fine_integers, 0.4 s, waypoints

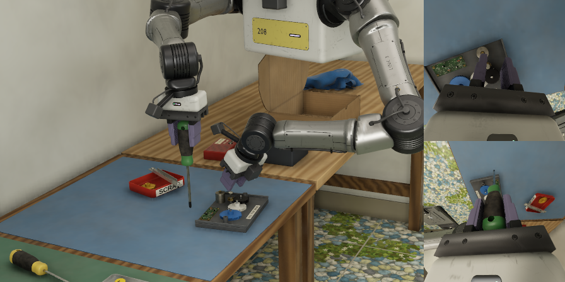R 564 174 234, -4 -2 -100, 46 -89 0, 33. L 385 119 68, 0 -57 -82, -100 0 0, 27. Base. Camera 1454 1329 707, -61 -73 -31, -76 65 -5
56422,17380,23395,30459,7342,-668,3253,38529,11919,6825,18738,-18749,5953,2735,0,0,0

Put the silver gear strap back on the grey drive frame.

56433,17333,23417,30459,7345,-667,0,40849,-4068,7266,19466,-21739,2970,2735,-8,0,0
